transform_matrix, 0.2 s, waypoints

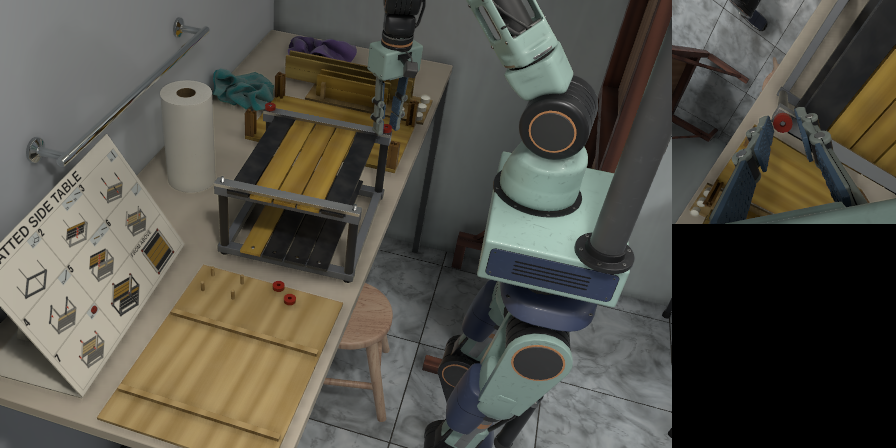R 348 -295 209, 0 1 -100, 67 75 0, 32. Camera 135 1094 1049, 17 -76 -63, -96 -27 7
matrix: -0.747 0.665 -0.001 0.348 0.665 0.747 0.006 -0.295 0.005 0.004 -1.000 0.209; gripper: 0.032

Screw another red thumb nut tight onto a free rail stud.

matrix: -0.963 0.271 0.005 0.347 0.271 0.963 0.005 -0.296 -0.003 0.006 -1.000 0.209; gripper: 0.038
